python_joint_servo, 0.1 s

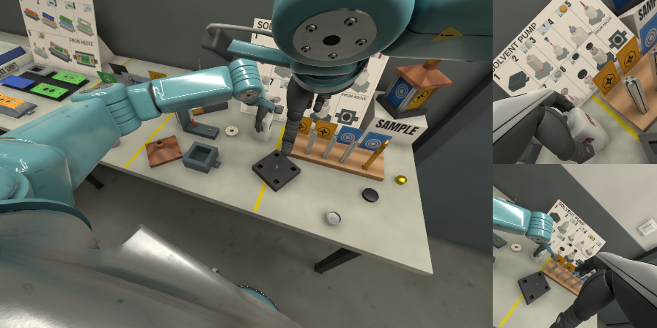R joints 123 0 -86 107 -102 98 -75, 403 76 286, 0 0 -100, 100 0 0, 96, tips 15 -12 123, 21 106 124, 4 106 125. L joints 70 42 -66 97 39 -73 57, 601 224 71, 0 0 -100, -100 -9 0, 61, tips 15 -8 124, 21 -84 125, 4 -86 125. Torso joints 263. Base. Camera 150 35 508, 51 29 -81, 49 -87 0
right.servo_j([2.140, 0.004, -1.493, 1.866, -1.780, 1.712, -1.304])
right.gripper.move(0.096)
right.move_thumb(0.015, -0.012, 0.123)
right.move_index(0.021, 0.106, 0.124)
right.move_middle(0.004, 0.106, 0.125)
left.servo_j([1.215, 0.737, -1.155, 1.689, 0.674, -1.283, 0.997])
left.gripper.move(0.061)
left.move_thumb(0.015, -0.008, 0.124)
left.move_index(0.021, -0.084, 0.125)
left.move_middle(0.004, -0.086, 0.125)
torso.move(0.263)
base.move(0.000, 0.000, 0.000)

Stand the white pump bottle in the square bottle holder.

left.servo_j([1.208, 0.735, -1.156, 1.685, 0.665, -1.275, 1.000])
left.gripper.move(0.053)
left.move_thumb(0.015, -0.014, 0.124)
left.move_index(0.021, -0.079, 0.125)
left.move_middle(0.004, -0.080, 0.125)
